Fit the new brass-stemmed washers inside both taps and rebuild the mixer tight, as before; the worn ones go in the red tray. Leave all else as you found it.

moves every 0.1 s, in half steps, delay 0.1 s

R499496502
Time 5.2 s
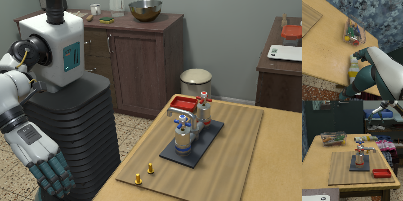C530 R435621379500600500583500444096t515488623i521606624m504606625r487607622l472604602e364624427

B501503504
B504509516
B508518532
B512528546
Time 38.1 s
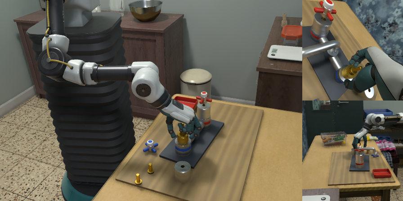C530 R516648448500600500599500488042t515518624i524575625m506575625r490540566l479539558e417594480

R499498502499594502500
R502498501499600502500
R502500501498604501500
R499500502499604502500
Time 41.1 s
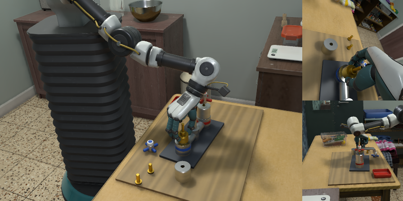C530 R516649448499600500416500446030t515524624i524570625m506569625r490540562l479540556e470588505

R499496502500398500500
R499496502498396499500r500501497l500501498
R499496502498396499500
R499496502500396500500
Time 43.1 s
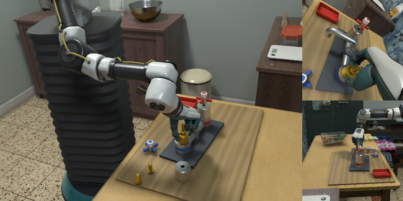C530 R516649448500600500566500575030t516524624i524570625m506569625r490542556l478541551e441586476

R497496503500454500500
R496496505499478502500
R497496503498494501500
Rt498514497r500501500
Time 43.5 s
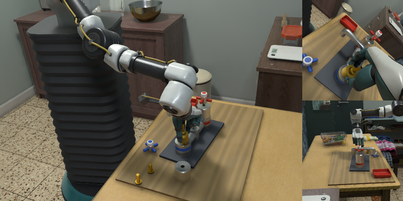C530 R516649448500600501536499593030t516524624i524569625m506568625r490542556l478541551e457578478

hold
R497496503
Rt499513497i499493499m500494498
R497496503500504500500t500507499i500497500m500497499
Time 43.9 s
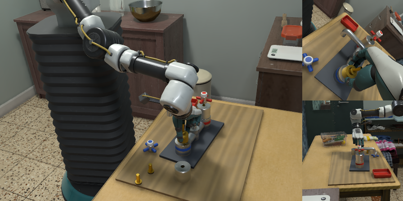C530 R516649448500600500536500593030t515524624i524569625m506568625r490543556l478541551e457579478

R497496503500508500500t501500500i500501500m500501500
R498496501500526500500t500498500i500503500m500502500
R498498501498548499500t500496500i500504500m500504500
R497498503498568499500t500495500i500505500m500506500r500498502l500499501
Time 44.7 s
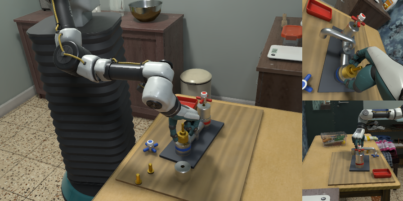C530 R515649448499600500585501553042t515518625i524575626m506576626r490540560l479539554e430588475

R501496502501582498500r500501503
R499498502499582498500r500500502l501500502
R499498502498584499500r500500502
R501498504500588500500l500500502
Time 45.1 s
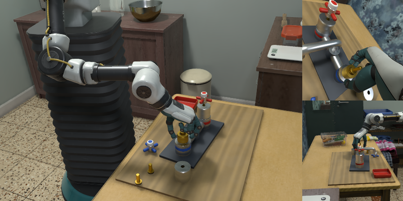C530 R515648448500600500600500496042t515518624i524575626m506575626r490540564l478539558e418593478

R501498502500594500500l500500501
R501498502500598500500
R501498502499602502500
R499498502499602502500
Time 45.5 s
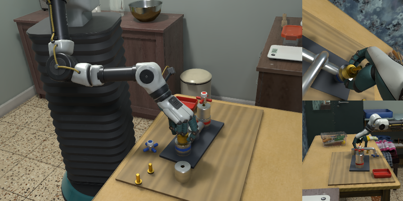C530 R515648448501600501576500435042t515518624i524575626m506575626r490540566l478539559e420602491

R499498502499604502500
R499498502499606502500
R501498502499606502500
R501498502499604504500
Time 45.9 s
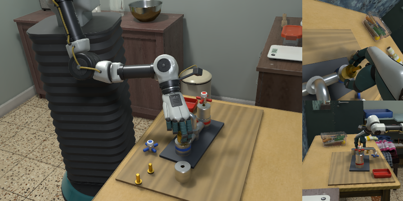C530 R515648448501600500513500401042t515518624i524575626m506575626r490540566l478539559e437606504

R499498502501604502500
R499498504501604502500
R499496504501602502500
R499494504499592502500
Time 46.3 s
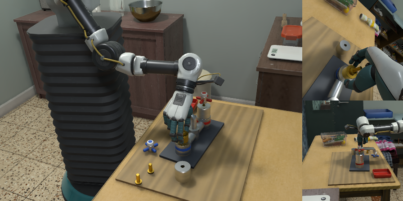C530 R516649448501600500442500418042t515518624i524575626m506575626r490540566l478539559e458598507

R498494501499574502500
R497494503500546500500
hold
R495496503500504500500
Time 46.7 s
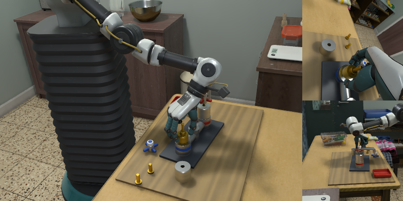C530 R516649448500600500409500459042t515518624i524575626m506575626r490540566l478539559e474583504

hold
hold
Rt500505500i500494500m500494500
hold
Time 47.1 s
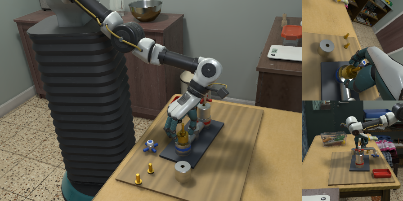C530 R516649448500600500408500461042t515518624i524575626m506575626r490540566l478539559e475582503

R499496504t500505500i500494500m500494500
Rt500500499i500494500m500494500
Rt500501500i500499500m500498500
Rt500507499i499497499m500497498r500500499
Rt501513497i499495498m500495497r500500497l501500497
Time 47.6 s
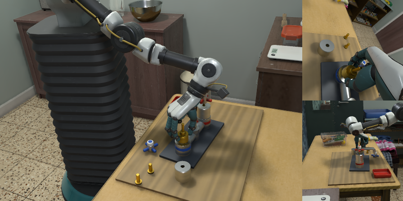C530 R515649448500600500408500461033t515521624i524569626m506569626r490540566l478539559e475582503

Rt501516496i499493498m500493497
R497496503500486500500t501514497r500500497
R497496503500460500500i499492498m499492497r500500497l501501498
R497496503500434500500l501501498
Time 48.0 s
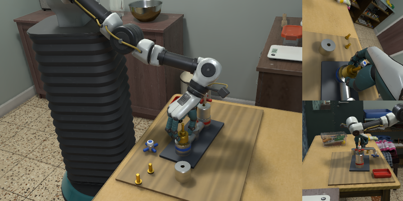C530 R516649448500600500411500454030t516524624i524569625m507569625r490540562l479539556e474584504

R498496501501412498500r500500497l500500498
R498496501500400500500t500514497m500492498l500500498
R498496501500396500500r500501497l500500498
R499496502500396500500
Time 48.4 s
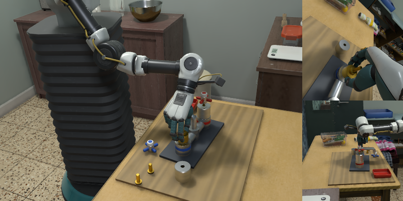C530 R516649448500600500456500410030t516524624i524569625m506569625r490540559l479540554e457599507

R499496502500394500500t499514497m500493498r500501498l500501498
R499496502499394498500
R498496501501396498500
R498496501501398498500r500501499l500501499
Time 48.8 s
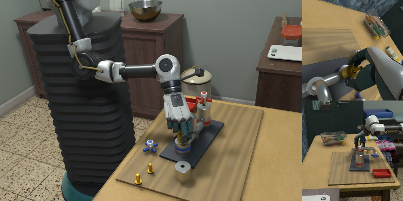C530 R516649448500600500530500405030t515524624i524569625m506569625r490541557l478541552e436606503

R499496502500398500500
R499496502501396498500
R498496501502402499500r499501499
R498496501502408499500
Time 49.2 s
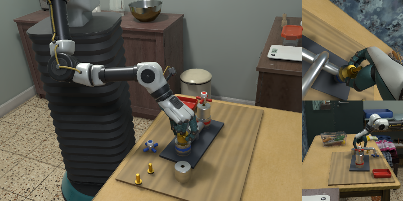C530 R516649448500600499587500450030t515524624i524569625m506569626r490542556l478542551e420602490

R499496502502414501500
R499496502502420501500
R500496500502420499500
R498496499502418499500
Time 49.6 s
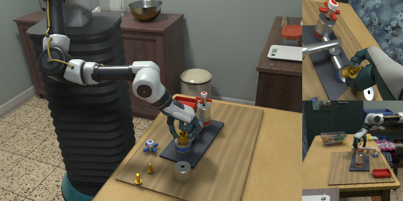C530 R516649448499600500600501509030t514524624i524568625m506570626r490543556l478542551e419593478

R498496499500416500500
R500496500500412500500
R500496500500410500500
R500496500500416500500
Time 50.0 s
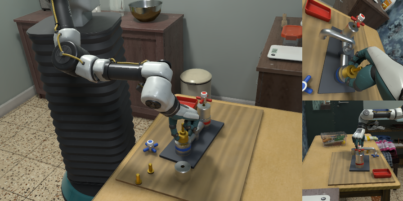C530 R516648448500600500576500565030t515524624i524568625m506569625r490543556l478542551e432588475

R499496502500428500500
R499494502500442500500
R499494504499468502500
hold
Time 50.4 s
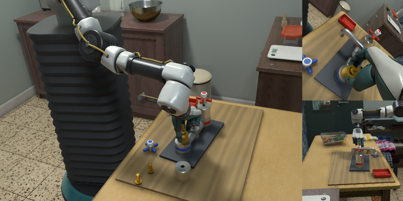C530 R516648448501600501538499593030t515524624i524568625m506569625r490543556l478542551e454580478

hold
R499496502498506499500t501513497i499493499
R499496502498514499500t500506499i500497499m500497499
R498496501498536499500t500499500i500501500m500501500
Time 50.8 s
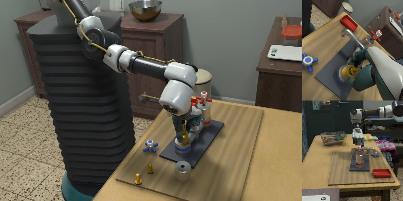C530 R516648448500600500538500592030t516524624i524569625m507569625r490543556l478542551e456579478

R498496501500558500500t500497500i500503500m500503500
R498496501500576500500t499496500i500504500m500504500
R497496503500586500500t500496500i500504500m500504500
R496496505500588500500
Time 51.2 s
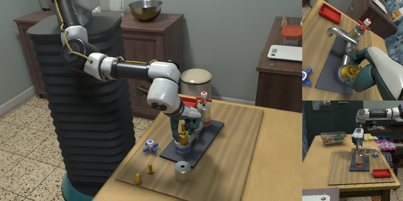C530 R516648448499600500574501568038t515520624i524572625m507573626r490543556l478542551e439586475

R497496503501586498500t500499500m500502500r500498503l500499501
R499498502501584498500i499501500r500498506l501498505
R499498502501582498500r500499505l500498504
R501498504500584500500r500500503l500500504
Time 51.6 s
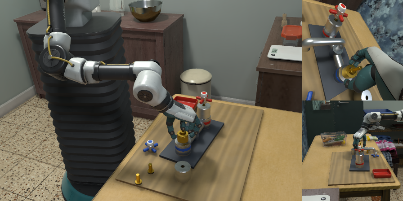C530 R515648448500600500599500512042t515518624i524575625m507575626r490540560l478540554e421590475

R501498502500586500500r500500502l501499504
R499498502498590499500r500500502l501499504
R499500502498596501500r500500502
R499500502499600502500r500500502
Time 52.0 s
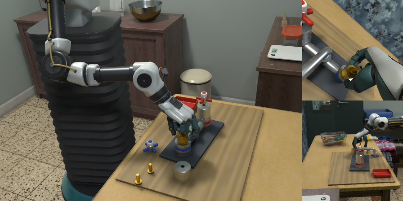C530 R515648448501600500588499452042t515518624i523575625m507575626r490541563l479539559e417599485

R502498501499604502500r500500502
R502498501499604502500r500500502
R501498502499604502500
R499500504499604502500
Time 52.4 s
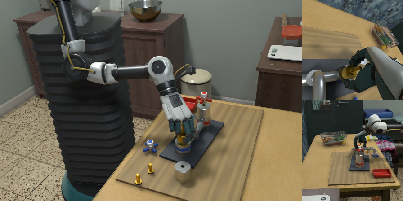C530 R516648448501600500532500405042t515518624i523575625m507576626r490540565l479539559e429606500

R499500504499604504500
R499498504501604504500
R499496502501604502500
R499496502501604502500
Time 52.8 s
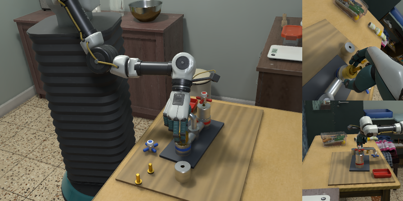C530 R516648448501600500460500408042t515518624i523575625m507576626r490540566l479539559e450602507

R499496504501598502500
R499494504499584502500
R497494503499566502500
R495494503500534500500
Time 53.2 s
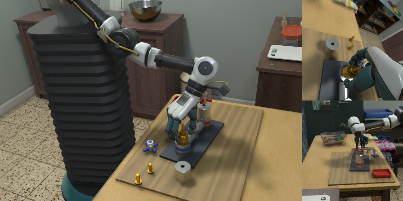C530 R516649448500600500412500452042t515518624i523575625m507576626r490540566l479539559e470587505

hold
hold
hold
hold
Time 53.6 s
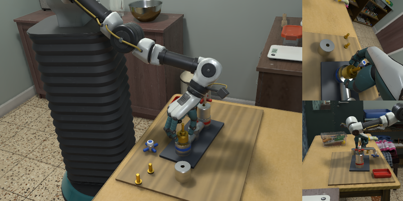C530 R516649448500600500408500460042t515518624i523575625m507576626r490540566l479539559e474583503

hold
Rt500505500i500495500m500494500
hold
Rt500505500i500495500m500494500
Rt500504500i500495500
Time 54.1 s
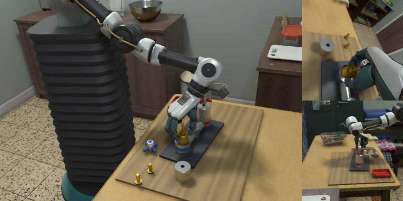C530 R516649448500600500408500460033t516522625i524570625m507570626r490540566l479539559e474582503

Rt499499500i500498500m500499499
Rt500505499m500496499
Rt500511498i499496499m499494498r500500497l500501498
Rt501515496i499494498m499492497l501500497
R499496502500490500500r500500497l501501497
R499494504500464500500t501515497i499492499m500492498r500500497l501501498
R497494503498436499500i499492499l501501498
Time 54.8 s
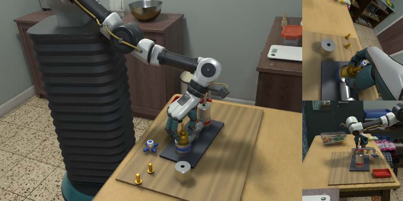C530 R516649448500600500411500455030t515524624i523569625m506569625r490540562l479540556e474583504

R498494501498414499500t501514497r500500497l500500498
R498496501500402500500
R498496501500398500500r500501497l500500498
R499496502500396500500
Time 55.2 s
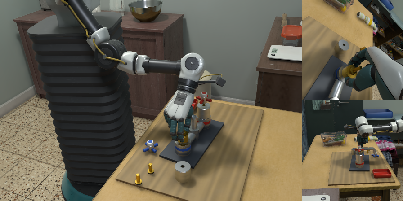C530 R516648448500600500454500411030t516524624i523569626m506569626r490540559l479540554e457598507

R499496502500396500500t500514497r500501498l500501498
R499496502501396498500
R499496502501394498500
R499496502501396498500t499515496r500501499l500501499
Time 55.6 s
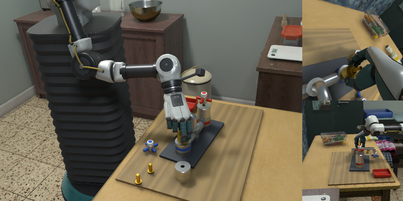C530 R516648448500600500528500404030t516524625i523569626m506569626r490542557l478541552e436606504

R499496502500396500500
R499496502500398500500
R499496502502404499500
R499496502502408499500
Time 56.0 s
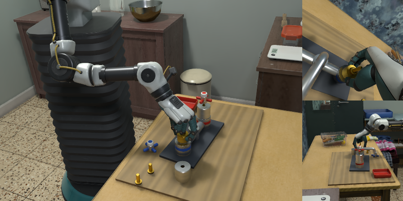C530 R516648448500600499586500449030t515524624i523569626m506569626r490542556l478542551e420602491

R498494501502414501500
R498494501502418501500
R499496502502418501500
R500496500502418501500
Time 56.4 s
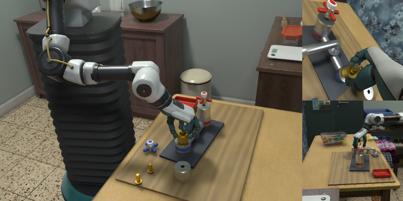C530 R516648448500600499600500508030t514524624i523569626m506569626r490542556l478542551e418593478

R500496500502416501500
R500496500500414500500
R500496500500408500500
R500494500500414500500
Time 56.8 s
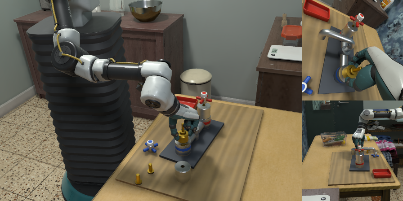C530 R516648448500600500577500564030t515524624i523569626m506569626r490542556l478542551e431588475

R499494502500426500500
R499494502499442502500
R499494504499466502500
hold
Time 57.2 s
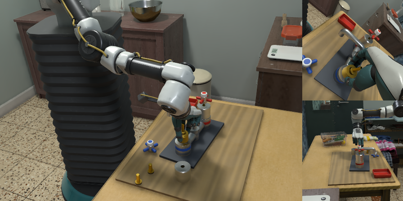C530 R516648448500600501538499592030t516524624i524569626m506569626r490542556l478542551e454580478

hold
Rt500513497r500501499
R499494504498504499500t500506499i500496499m500496499
R499494502498514499500t500499500i500501500m500501500r500499500
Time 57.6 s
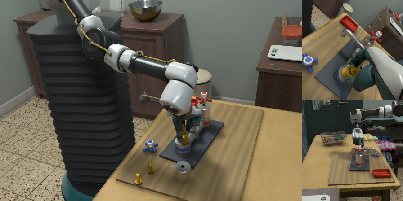C530 R516648448500600500537500593030t516524624i524569626m506569626r490543556l478542551e457579478

R498496501500536500500t500498500i500503500m500503500r500499501
R498496501500556500500t500496500i499505500m500505500
R495496503500574500500t499495500i499506500m500506500r500499502l500499502
R495496503500586500500t499497500i500504500r500497503l500499503
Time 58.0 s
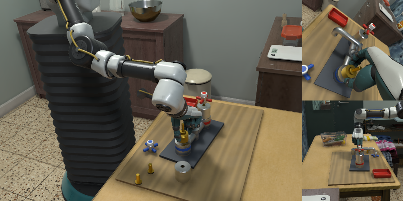C530 R516648448500600500562500578038t516520624i523573626m506573626r490542557l478542551e445584476

R496496505500590500500r500499506l501498506
R498496506501586498500l501499504
R499498504501584498500i500499500r500500503l500500503
R499498502500582500500t500501500m500499500r500500502l500500502
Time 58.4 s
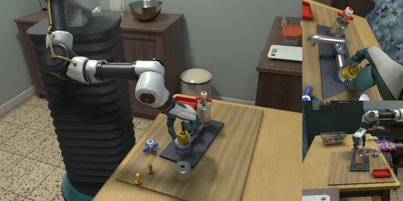C530 R515648448500600500596500527043t515518624i524576626m506576626r490540563l479540557e424589475

R501498502500582500500r500500502
R501498502498586499500r500500502
R499500502498590499500r500500502l500500501
R499500502499594502500
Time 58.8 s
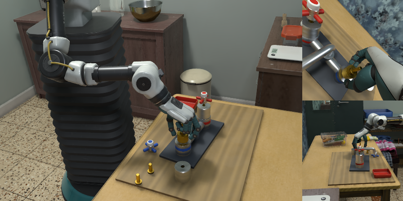C530 R516648448500600500594500467041t515519624i523575626m506575626r490540565l478540558e417596482

R500498500499600502500l501499501
R500498500499604502500
R499500502499604502500
R501500502499604502500
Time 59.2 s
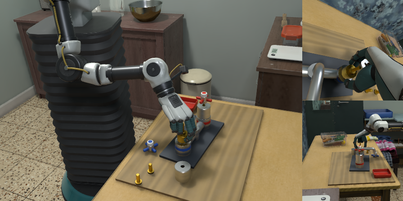C530 R515648448501600501550500413041t515519624i523575626m506575626r490540566l479539559e425605496

R499498502499604504500
R499498502499606504500
R499498504499604502500
R499498504501602502500
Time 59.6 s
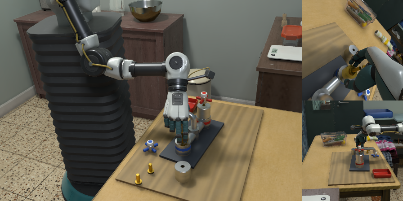C530 R516648448501600500478500403041t515519624i523575626m506575626r490540566l479539559e444604506

R499496504501604502500
R499494504501598502500
R499494502499588502500
R498494501499566502500
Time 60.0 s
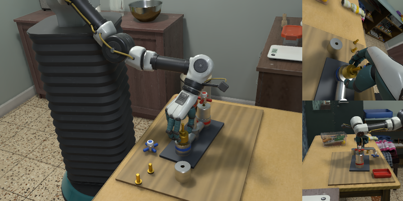C530 R516648448500600500419500441041t515519624i523575626m506575626r490540566l479539559e465592506

R497494503500534500500
hold
hold
hold
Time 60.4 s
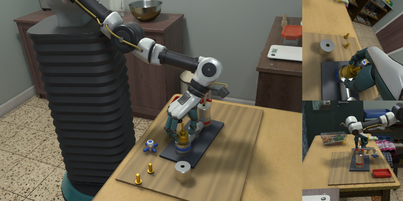C530 R516648448500600500408500461041t515519624i523575626m506575626r490540566l479539559e474582503

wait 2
Rt500505500i500493500m500494500
hold
Rt500505500i500493500m500494500
Rt500504500i500498499m500499499
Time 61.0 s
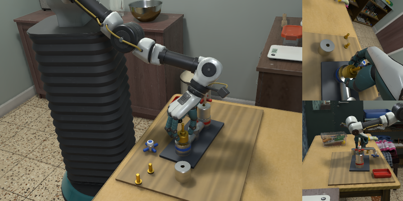C530 R516648448500600500408500461034t515522624i524571626m506571626r490540566l479539559e474582503

Rt500504499i500495499m500497499
Rt501509498i499493498m500495498r500500498l500500498
Rt501514497i499490498m500492498r500500497l500500497
Rt501514497
R498496501500486500500t501514497i499490498r500500497l501500497
R498496501500458500500r500500497
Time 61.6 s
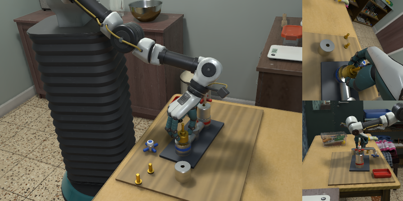C530 R516648448500600500408500461030t515524624i524569626m506569626r491540563l479539557e474582503

R499496504500430500500l501501498
R499496504498410499500r500500497l500500498
R497496503498400499500
R498496501500396500500r499500497l500500498
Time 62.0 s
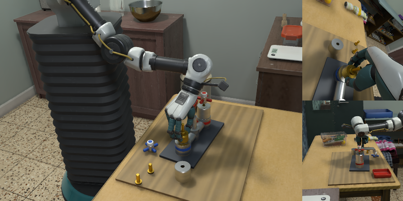C530 R516648448500600500434500425030t515524624i524569626m506569626r491540560l479540554e462595506

R499496502500394500500
R499494502500394500500
R498494501500396500500r500501499l500501499
R498496501501396498500
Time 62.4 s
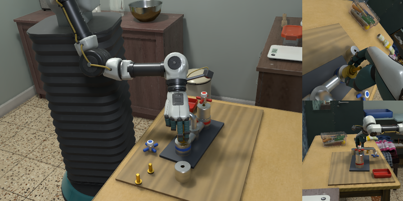C530 R516648448499600500504500400030t515524624i524569626m506568626r490540558l479540552e440605505

R499496502501396498500
R499496502501396498500t502515497r500502499l500501499
R499496502500398500500
R499494502500404500500
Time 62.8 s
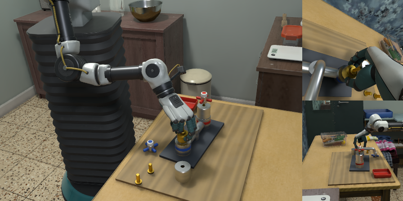C530 R516648448500600500571500430030t515524624i524569626m506568626r490541557l478541551e422603493

R499494502502408499500
R500494500502414499500
R500496500502418501500
R500494500502420501500
